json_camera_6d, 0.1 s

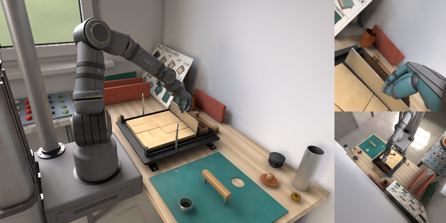R 74 -4 1031, -4 87 48, 87 -21 45, 0, tips 13 33 104, 19 43 105, 3 44 105. Base. Camera 601, 4 -88 -48
{"arm": {"position": [0.074, -0.004, 1.031], "rotation": [-0.493, -0.437, 0.752, 0.869, -0.211, 0.447], "gripper": 0.000, "thumb": [0.013, 0.033, 0.104], "index": [0.019, 0.043, 0.105], "middle": [0.003, 0.044, 0.105]}, "base": [0.000, 0.000, 0.000]}

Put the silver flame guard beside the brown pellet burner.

{"arm": {"position": [0.075, -0.004, 1.031], "rotation": [-0.497, -0.435, 0.751, 0.867, -0.220, 0.446], "gripper": 0.000, "thumb": [0.015, 0.048, 0.098], "index": [0.017, 0.034, 0.101], "middle": [0.004, 0.038, 0.102]}, "base": [0.000, 0.000, 0.000]}
